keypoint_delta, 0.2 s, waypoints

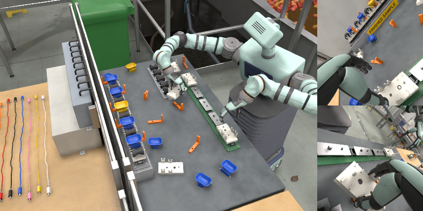R 81 972 1166, 0 100 0, 77 0 -64, 50, tips 13 7 104, 18 69 105, 3 70 105. L 307 912 898, 0 100 -1, 95 0 33, 67, tips 13 0 105, 18 -79 105, 3 -79 105. Base. Camera 1904, -1 68 73, 100 2 0

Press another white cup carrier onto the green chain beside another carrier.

R528498513505500478498500521t503537490i499474494m500486497 Lt500500500i500499500m500500500 B500500500
